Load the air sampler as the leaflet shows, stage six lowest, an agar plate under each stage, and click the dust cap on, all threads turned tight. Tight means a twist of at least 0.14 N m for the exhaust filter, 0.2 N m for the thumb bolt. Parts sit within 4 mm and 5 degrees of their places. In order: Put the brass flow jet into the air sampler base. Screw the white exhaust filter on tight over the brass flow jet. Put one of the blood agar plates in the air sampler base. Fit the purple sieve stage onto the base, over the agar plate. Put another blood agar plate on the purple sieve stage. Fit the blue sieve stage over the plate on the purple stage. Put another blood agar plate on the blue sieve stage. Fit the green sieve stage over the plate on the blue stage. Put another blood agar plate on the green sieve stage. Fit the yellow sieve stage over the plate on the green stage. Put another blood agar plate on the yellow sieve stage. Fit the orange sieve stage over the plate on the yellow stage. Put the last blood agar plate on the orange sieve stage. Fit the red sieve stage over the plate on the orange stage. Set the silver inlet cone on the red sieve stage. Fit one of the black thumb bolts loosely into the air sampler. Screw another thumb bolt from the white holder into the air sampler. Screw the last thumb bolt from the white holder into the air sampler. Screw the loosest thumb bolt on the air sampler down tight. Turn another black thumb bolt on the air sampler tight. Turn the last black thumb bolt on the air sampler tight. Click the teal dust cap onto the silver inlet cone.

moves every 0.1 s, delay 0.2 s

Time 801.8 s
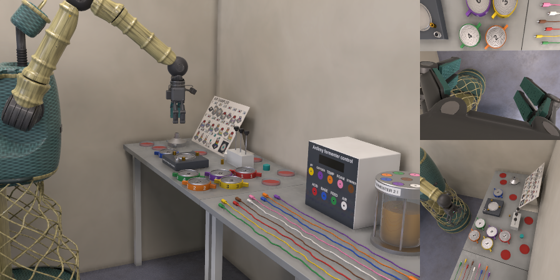C513 R470620837500600499515499401112e375491810

hold
B504500504
B515500515
B529501529
R504503503 B541502542
R503502504 B550502551
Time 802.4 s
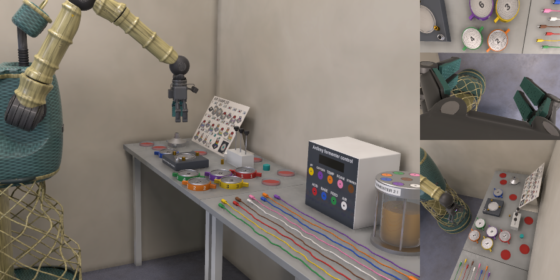C513 R474619843500600500518499402112e379491812

B556503556
B558503559
B556503557
B550503551
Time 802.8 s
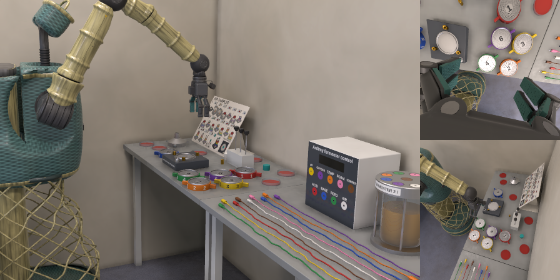C513 R495619879500600499534499406112e404491831

B541502541
B529501527
R498498497 B515501513
hold
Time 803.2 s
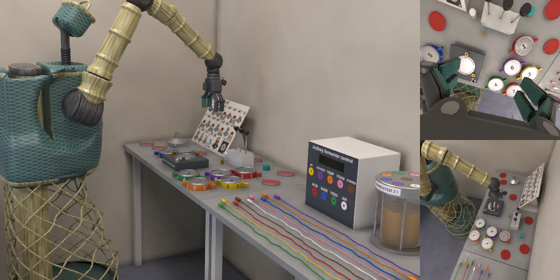C513 R509620913500600499547499412112e427491855

R498498497
hold
hold
hold
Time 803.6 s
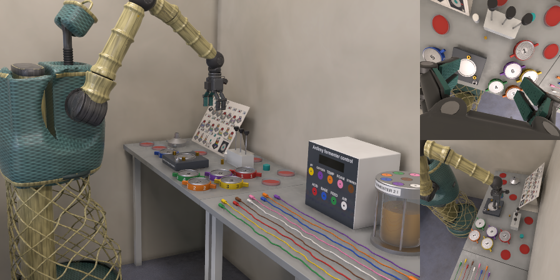C513 R510619915500600499548499412112e431491858

hold
hold
hold
R502507503500500500460 B500500500
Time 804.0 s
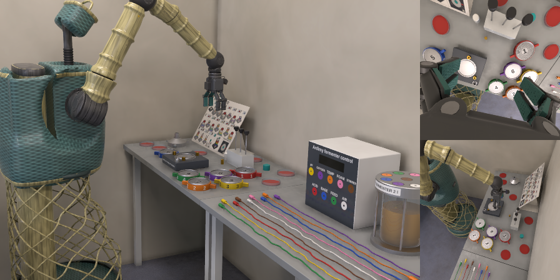C513 R510619916500600499548499412112e431491858

R504515507500501500460
R508525512500501500460
R511533516500501500460
R512539518500501500461
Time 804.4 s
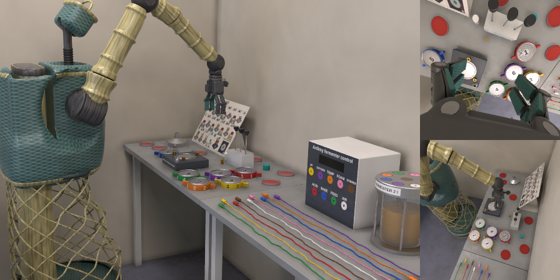C513 R512624918500600499547499412084e433493860

R513541519500501500500
R513542519500502499500
R513542519
R512541519501501500500
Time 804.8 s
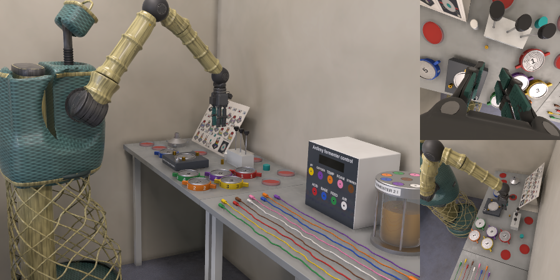C513 R517641926499600499546499411034e443502870

R512538518501502500500
R510532514
R507525511
R504516507
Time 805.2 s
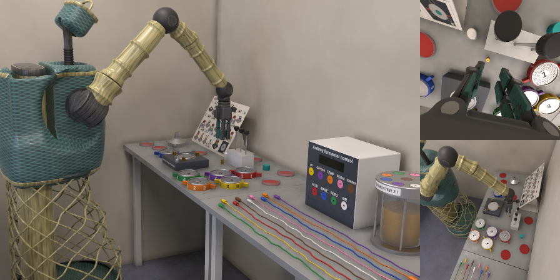C513 R523659934499600499544499410034e453515881

R502510503501500499500
R501505501
hold
hold
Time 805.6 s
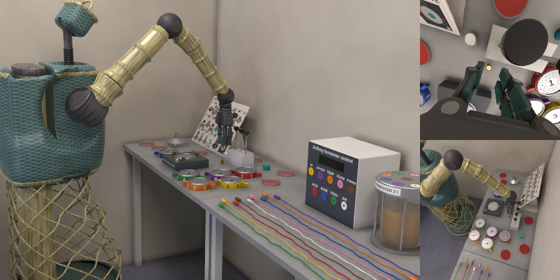C513 R524666936500600500544500410034e457521885

hold
hold
R499507499
R497515499
R496523499
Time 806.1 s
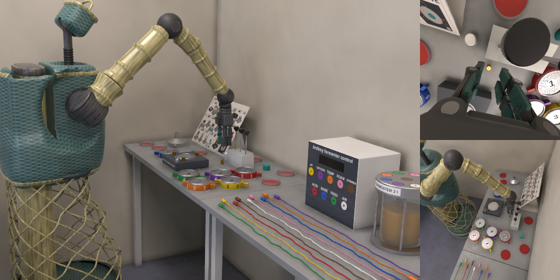C513 R524666936500600500544500410034e457521885

R496526499
R496527499500501500500
R497525499
R497521499
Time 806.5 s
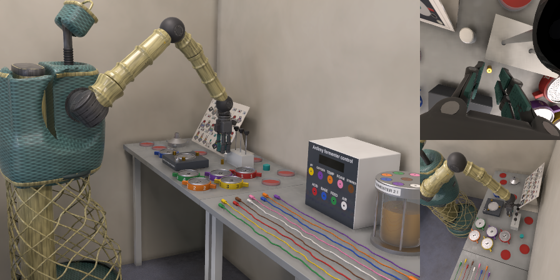C513 R523677936500600500543500410034e460526887

R499516500
R499512500
R500510500
R500505500
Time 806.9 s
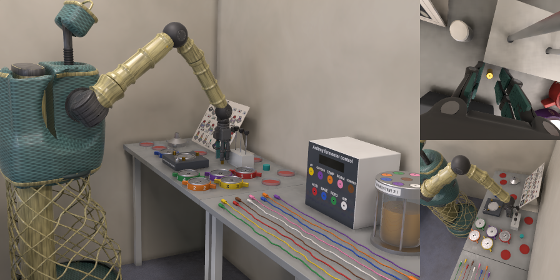C513 R522685935500600500543500410034e463531890

hold
hold
hold
hold
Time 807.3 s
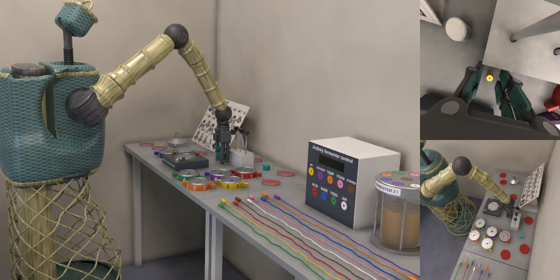C513 R522687935500600500543500410034e464533891

R500500500500500500466
hold
hold
hold
hold
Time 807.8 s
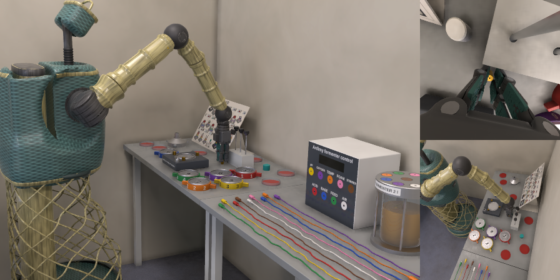C513 R522687935500600500543500410010e464533891

hold
hold
hold
R499490500500499500500
R498480499500498500500
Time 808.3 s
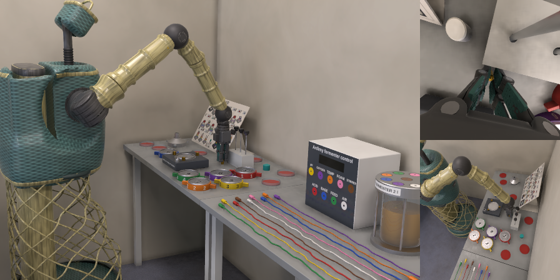C513 R522687935500600500543500410009e464533891

R492476497500492500500
R486478494500486500500
R483483492500483500500
R482489491500481501500
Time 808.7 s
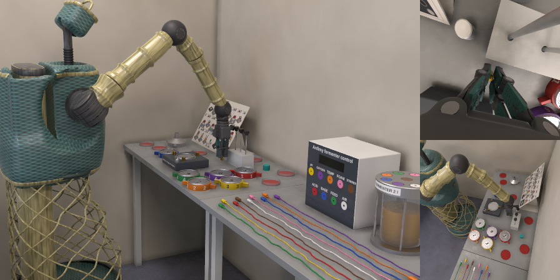C513 R521681935500600500548500412009e462528888

R482492492500481501500
R482492492500481500500
R482492492500481500500
R481493492500481500500
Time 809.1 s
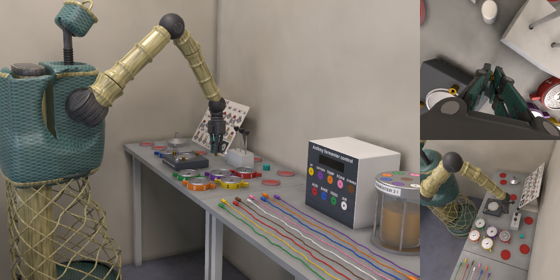C513 R513675931500600500570500429009e460521881

R482493492500481500500
R481494492500481500500
R482495492500481500500
R482496492500481500500
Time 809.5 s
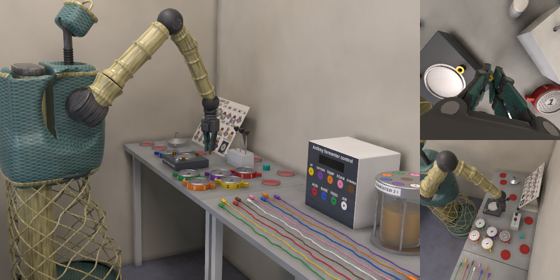C513 R505672928500600500588500452009e459516874

R481496491500481501500
R482496491499481500500
R482496492500481500500
R481497493500481500500
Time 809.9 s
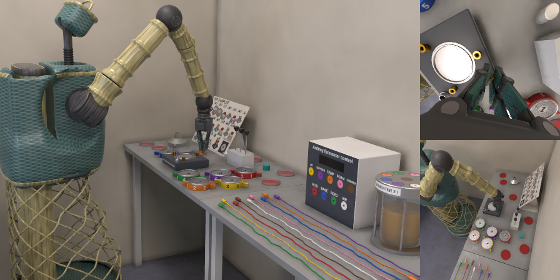C513 R497670924500600500598500480009e458512868

R482498492500482500500
R482497491500482500500
R481497491500481500500
R481498492500481500500
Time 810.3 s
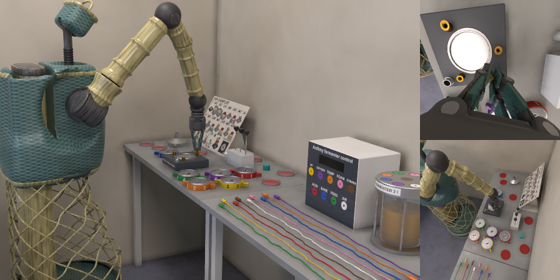C513 R489669920500600500600500508009e457509863

R482498492500481500500
R483498492500481500500
R482498492500481501500
R482498492500481501500
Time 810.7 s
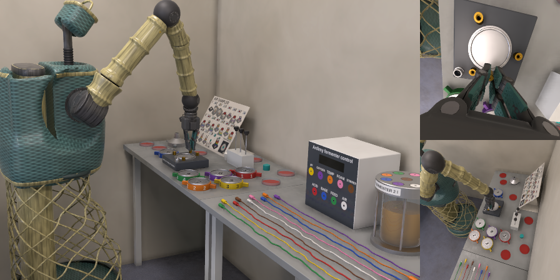C513 R481668916500600500593500537009e456507857

R482499491500481500500
R482499491500481500500
R481499492500481500500
R481499492500481500500
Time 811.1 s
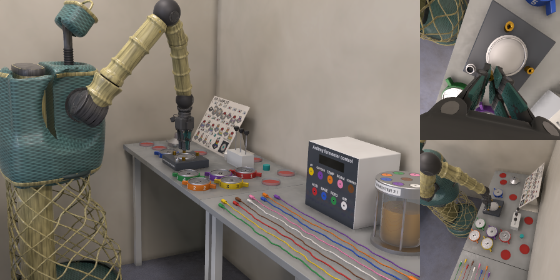C513 R473667913500600501578500562009e457506852

R482499492500482500500
R483499492500482500500
R485499493500484500500
R488499494500488500500
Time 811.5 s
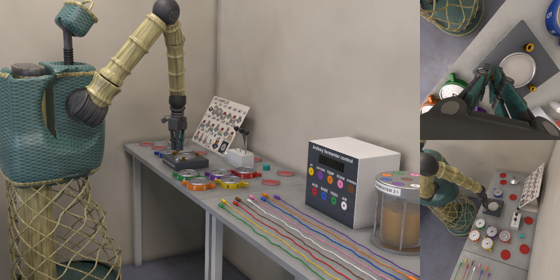C513 R465667909500600501557500582009e456505848

R491500496499491500500
R495500498499495500500e503501496
R498500499500498500500
hold
